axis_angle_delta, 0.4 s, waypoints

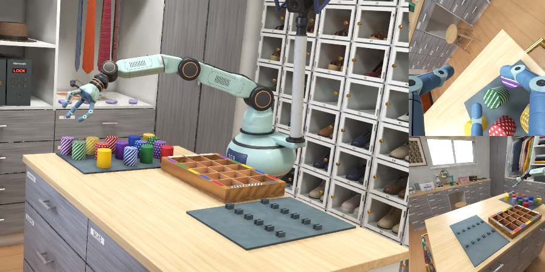R 831 -179 188, 71 17 -68, -66 -16 -73, 78, tips 0 -46 147, 40 24 146, -41 24 146. Base. Camera 1681 1912 601, -58 -79 -20, -81 57 10

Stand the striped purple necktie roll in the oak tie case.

position: 0.0 0.0 0.0; gripper: 7.7; thumb: 0.0 0.0 0.0; index: 0.0 0.0 0.0; middle: 0.0 0.0 0.0
base: 0.0 -0.8 0.0
